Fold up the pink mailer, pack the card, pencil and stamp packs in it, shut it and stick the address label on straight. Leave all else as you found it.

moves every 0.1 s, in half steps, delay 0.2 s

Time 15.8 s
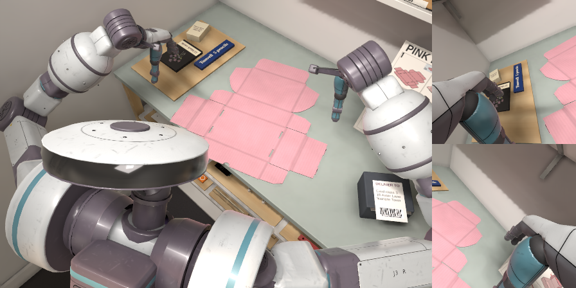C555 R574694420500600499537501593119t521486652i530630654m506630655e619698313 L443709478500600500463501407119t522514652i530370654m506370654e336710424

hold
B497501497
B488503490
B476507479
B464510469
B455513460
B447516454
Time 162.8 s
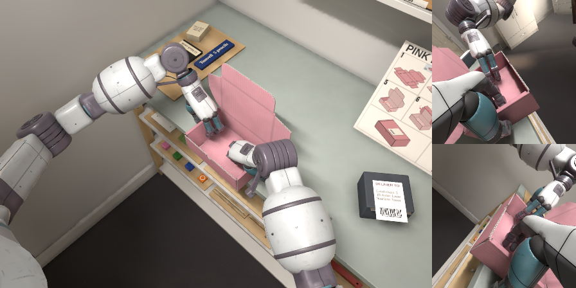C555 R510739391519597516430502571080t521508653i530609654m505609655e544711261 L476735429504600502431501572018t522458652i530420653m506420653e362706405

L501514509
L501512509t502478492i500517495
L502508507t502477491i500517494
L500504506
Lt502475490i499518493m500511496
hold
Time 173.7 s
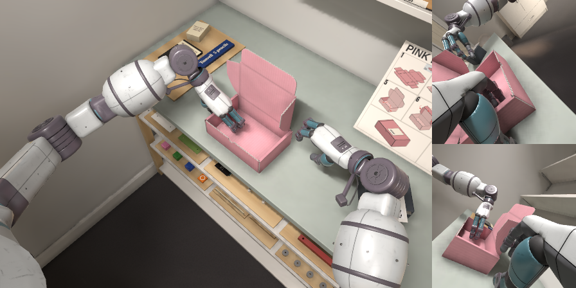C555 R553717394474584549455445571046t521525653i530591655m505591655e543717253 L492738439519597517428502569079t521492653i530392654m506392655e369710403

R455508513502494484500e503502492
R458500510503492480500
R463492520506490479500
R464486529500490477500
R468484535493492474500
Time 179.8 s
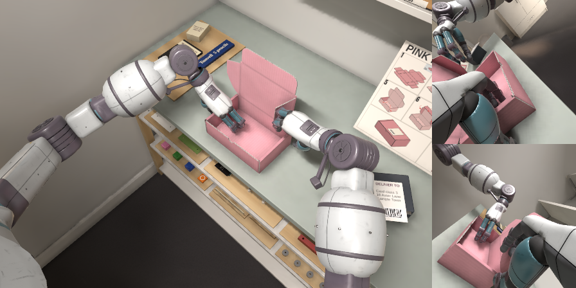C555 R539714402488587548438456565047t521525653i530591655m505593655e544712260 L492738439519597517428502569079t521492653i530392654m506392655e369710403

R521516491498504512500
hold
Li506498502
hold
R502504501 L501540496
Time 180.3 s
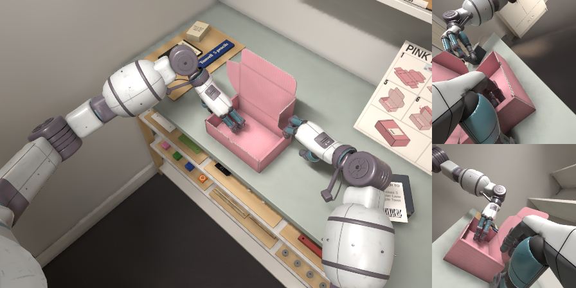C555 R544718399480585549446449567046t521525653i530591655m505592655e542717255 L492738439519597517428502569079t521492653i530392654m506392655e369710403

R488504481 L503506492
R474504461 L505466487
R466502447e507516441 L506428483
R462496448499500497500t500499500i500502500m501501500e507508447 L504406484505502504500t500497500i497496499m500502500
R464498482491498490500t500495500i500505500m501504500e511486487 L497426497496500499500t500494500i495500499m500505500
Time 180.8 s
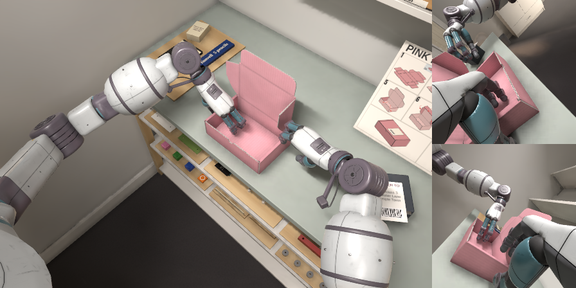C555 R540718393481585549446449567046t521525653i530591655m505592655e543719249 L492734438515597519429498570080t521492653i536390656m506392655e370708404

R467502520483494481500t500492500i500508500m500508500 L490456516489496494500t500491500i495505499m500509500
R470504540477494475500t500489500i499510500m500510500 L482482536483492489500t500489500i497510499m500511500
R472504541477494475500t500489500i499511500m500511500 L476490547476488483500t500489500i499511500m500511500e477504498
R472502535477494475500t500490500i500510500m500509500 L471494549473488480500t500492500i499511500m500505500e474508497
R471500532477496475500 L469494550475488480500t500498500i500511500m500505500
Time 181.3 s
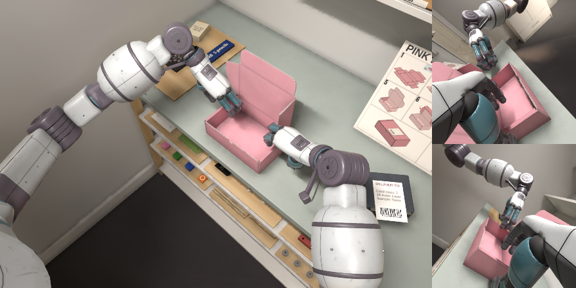C555 R531718393493593537438467571064t521516653i530600655m506601655e546714249 L490719441520597511426508567062t521482653i530396654m506402655e370703407

R470504534478496473500 L468496552475488482500t500499500i500505500
R472510535480496473500 L468500552475488482500t500499500i500505500m500502500
R477522532482496479500 L470500553473488480500t501493499i500504499m500503499
R484536526485496482500 L471498551475488482500t500501500i500501500m500500499
R494562517491498488500 L471498549475488482500t500498500i500502500m500501500
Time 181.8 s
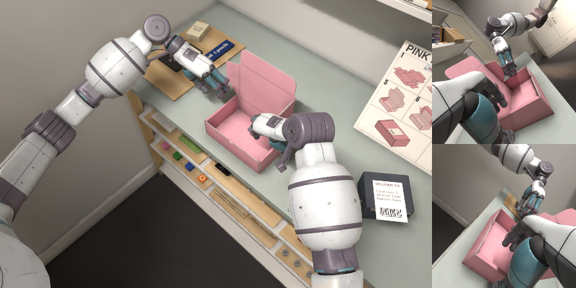C555 R525720401515597519430497572080t521508654i530608655m506608655e546701267 L482717454537592491423536553048t521476653i530407655m506409655e365706405

R502578511 L473498545476488483500t500502501i500499501m500499501
R507570505 L479500535481490487500
R503550503e496516494 L487498523488494491500
R500536500 L494500511495496496500
R500532500
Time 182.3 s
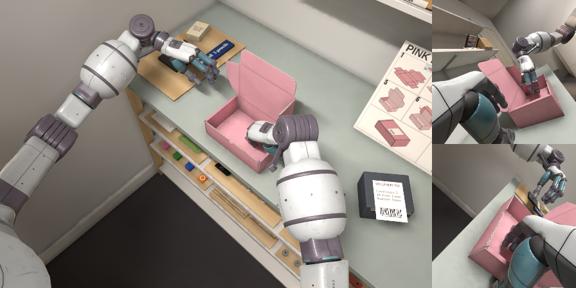C555 R525737405521597513429506571080t521508654i530608655m506608655e542703273 L476715465553582476426558535046t521475653i530408655m506409655e366709404

R503538499 L500502500500500500500
R503548499496500499500
R504548500
hold
Ri503503501 L504506506
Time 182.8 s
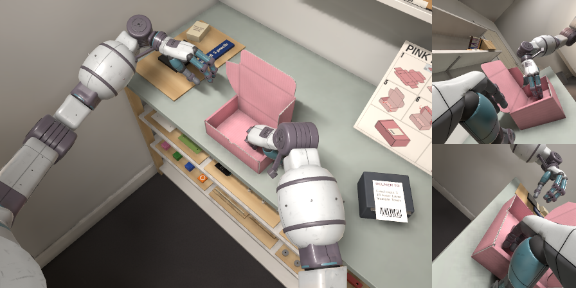C555 R524739405518597517429501570079t521508654i528606654m506608655e541706271 L475715465554581475427559534046t521475654i530408655m506409655e366709404

hold
Ri504504501
hold
Ri505504502 L504508508
hold
Ri505505501
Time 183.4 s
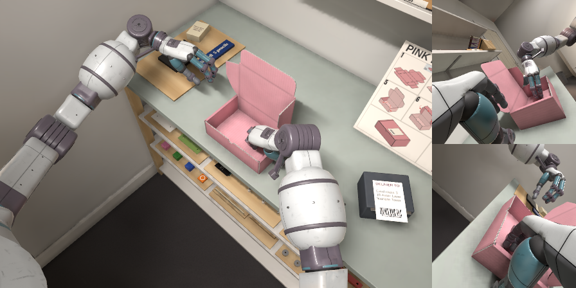C555 R524740405517597518429500570079t521508653i528606654m506608655e541707271 L475715465554581476427559534046t521475654i530408655m506409655e366709404

hold
Ri505506500
R501546503
Ri506506501 L520510522
R501548503 L552518551
R501550503 L571520562
R502552501i506507500 L568516557
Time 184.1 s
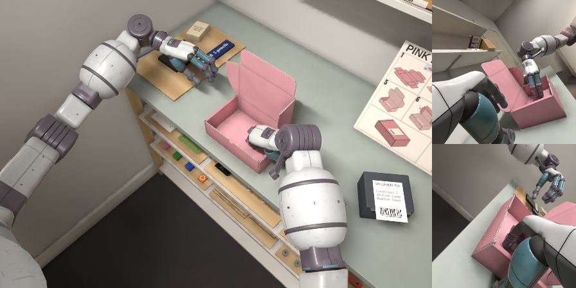C555 R524739405517597518429499571079t521507653i529607655m506608655e541707270 L476715467554581476427559534046t521475654i530408655m506409655e369708404

R502554501 L558508532
Ri505507500 L558504498e532486499
L537506475
L499506468501502503500
L465508468501508503500
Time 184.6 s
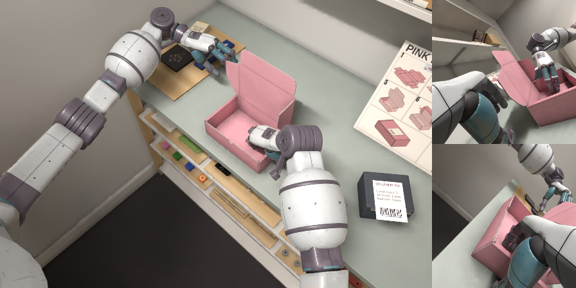C555 R525740405516597519429498571080t521507653i530608654m506608655e541707270 L493716475554580475427560534046t522475654i530408655m506409655e392696407

Ri505507501 L453506466500514504500
L461508460508516503500
L475510452515514499500i500501500
Ri505508500 L493508450520514497500i501501499
R499552502i505508500 L513500454522514493500i501501499e470516493
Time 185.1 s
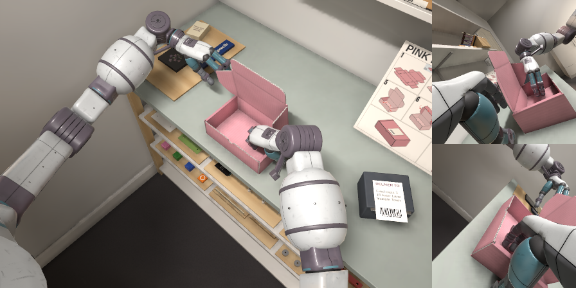C555 R524740405516597519429498571079t521507653i530607655m506608655e541708270 L486716464549583475428556542046t522475654i529408655m506409655e379705405

L527492461521512495500
L529486468523510502500
Ri505509500 L539480474524508509500
L555474478524506517500m500495501
L567480486518502520500m500494501
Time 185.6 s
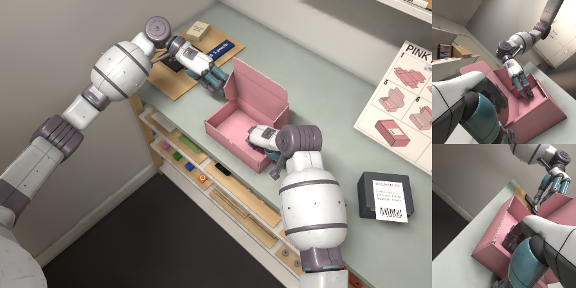C555 R524740405516597519429498571079t521507653i530607655m506608655e541708270 L488714452549586488435546560044t521475654i530410654m505413654e371709404

L570488500513500516500
L552498510507500509500m500496500
L526504512m500497500
hold
L502506507500500500500
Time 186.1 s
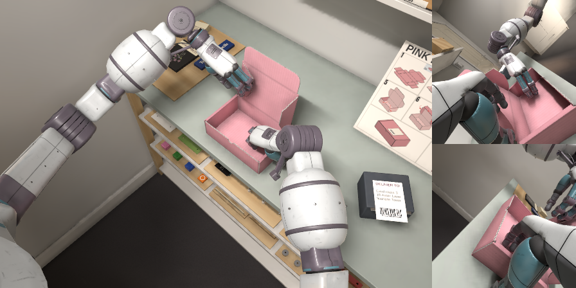C555 R525740405516597519429498571080t521507653i530609654m506608655e541708270 L502709448537593501432527568046t521475654i530409654m506408655e383701407

L504506508m500499500
hold
Lm500501500
hold
L490510505496500499500
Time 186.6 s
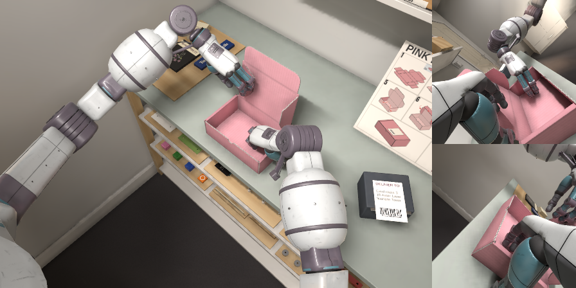C555 R525740405516597519429498571080t521507653i530608654m506608655e541708270 L503709449537593502432526568047t521475654i530409654m506407654e384700407

Ri505508501 L466512500493500495500
L449518507491500490500m499501500
L443528517484500486500
L452536527478498484500m499501500e457528489
L463540536475496487500
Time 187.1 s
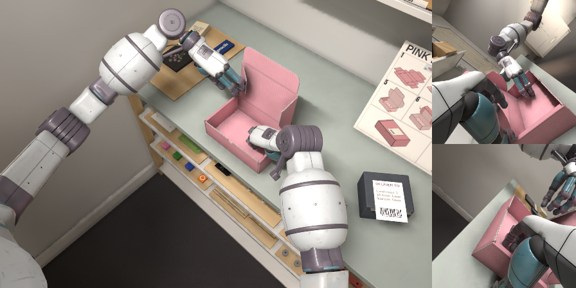C555 R525739405516597519429498571080t521507653i530608655m506608655e541708270 L494710448542591497433533567046t521475654i530409654m506408654e377704406

L474536537475494493500
L478530537477492498500m501500500
L485522531484492503500
hold
L504508508497500501500
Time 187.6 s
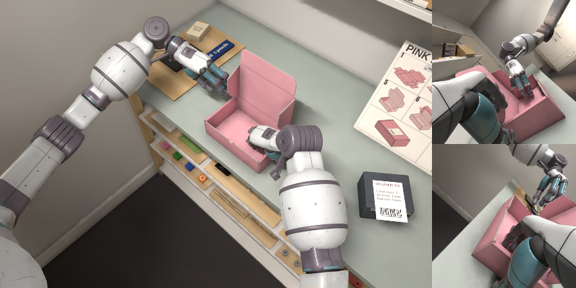C555 R525739405516597519429498571080t521507653i530608655m506608655e541708270 L485716455550584482434551554046t521475654i530409654m506409654e371709404

L504506506
Ri505509500
R499546504 L496506505499496502500t500502500i500497501m500498500
R499518504 L479494494500484506500t500505500i500494501m500495500
R497484501 L459480485498474512500t500509500i500491500m500491500
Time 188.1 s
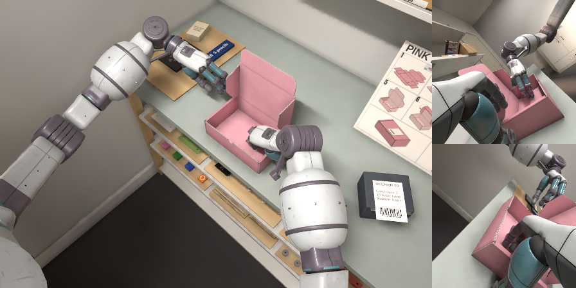C555 R525739405516597519429498571080t521507653i530608655m506608655e541707270 L485716456550585480433552553046t521475654i530409654m506409654e372709404

R491446497i503507499 L447472481497468514500t500511500i500490500m500490500
R486410491i499499499 L444468477498468512500t500512500i500489500m500489500
R489406479499504497500i496493500e520454499 L444468479498468510500t500512500i500489500m500489500e397476490
R497420473501512503500t500501500i496499500m500498500e523464485 L444476490498468512500t500512500i500489500m500489500e403466490
R504438465502520507500t500505500i497497500m500494500 L447486506496468511500t500511500i500489500m500489500e418464491
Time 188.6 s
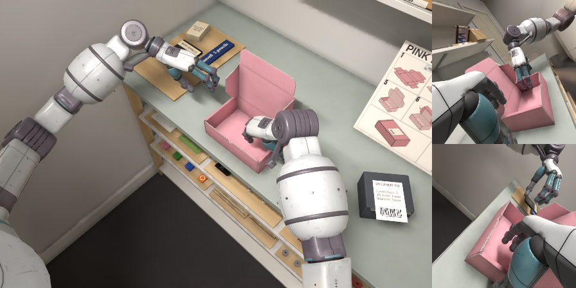C555 R523726404521597514429505571083t521507653i533615654m506608655e543701273 L472710452544590492416544532073t521489654i530395655m506395655e349709402

R509454459503526510500t500508500i499495500m500491500 L449492517496470511500t500511500i500489500m500489500
R512464455505530510500t500511500i500491500m500489500 L453498530497470514500t500511500i500489500m500489500
R511468453507532511500t500510500i500489500m500489500 L460502539497468514500t500511499m500489500
R509470452506532513500t500509500i500489500m500489500 L464508546497468514500t500511498i500490498m500489499
R506470453506530513500t500509500i500489500m500489500 L466510551500468513500t500511496i500489496m500488497
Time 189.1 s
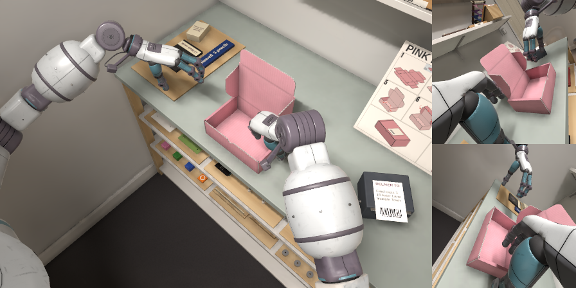C555 R524711393517598514447497585065t521516654i530606655m506598655e549697263 L458707456533594501406533504109t521507654i530377655m506378655e329699400

R503470456507530511500t500509500i500489500m500494500 L468510552500468513500t500511494i500488494m500488495
R499470455505532510500t500509500i500489500m500494500 L466512551499468515500t500513493i500488492m500488493
R496468454505532510500t500503500i500489500 L468510552499468515500t501511493i500488492m500489493
R493468455507530511500t500504500i500495500 L467510554499468515500t499511493i500488492m500489492
R493468455507530511500t500501499m500499499 L467514554499468515500t499509494i500491493m500491493
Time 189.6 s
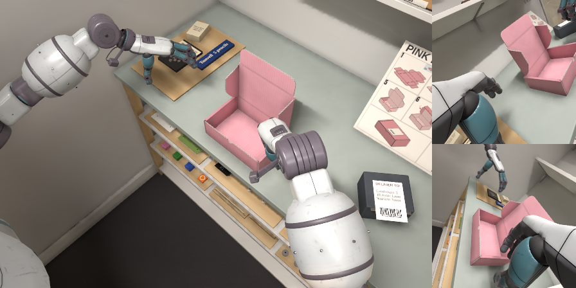C555 R525702380510598515476488596037t521530654i530588655m506585655e553699249 L449710470520598506406521474119t521524646i530361648m506360649e324693400

R491468454504532512500t500507499i500497499m500498499 L467512554499468515500t500507496
R491468454504532512500t500502500i500498500m500500499 L467514554499468515500
R492472459505528510500i500499500m500501500 L469514555501468515500
R495478468504522508500 L469516555501468515500
R497486480502514505500t500499500 L471514551499470515500
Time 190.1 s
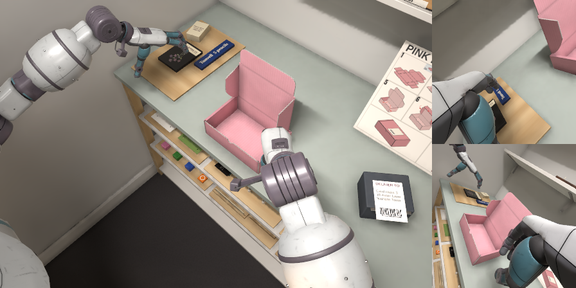C555 R523693368505598519507481598028t521534653i530583654m506582654e555700239 L439714485505600507416508446119t522535640i530350639m506349641e326690402

R499494491e505492493 L477514539500478511500e518494509
R499498497500502500500 L486512527502486507500e511496506
Le505498504
R500500500 L497502501501498503500
hold
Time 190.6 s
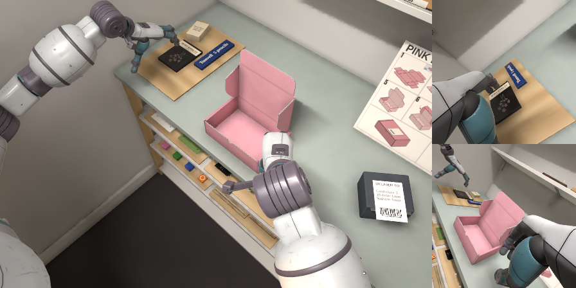C555 R522691364503598520516479596030t521533653i530583655m506583654e556700236 L432717496495600506429501430119t522535639i530350639m506349640e330689404

hold
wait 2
R499500497 L501498498
R498498495 L499496497
R497496497 L497496497
hold
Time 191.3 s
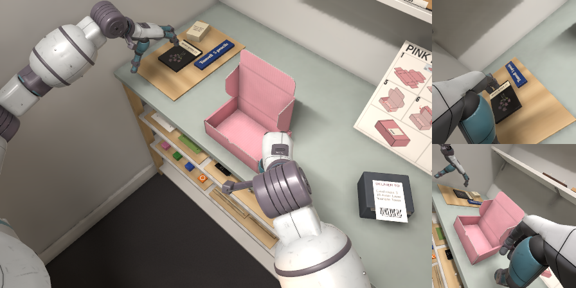C555 R522691364503598520516479596030t521533653i530583655m506583654e556700236 L432717495494600507429501429119t522535639i530350639m506349640e330689404

R500500500
hold
hold
B506498500
B518495501
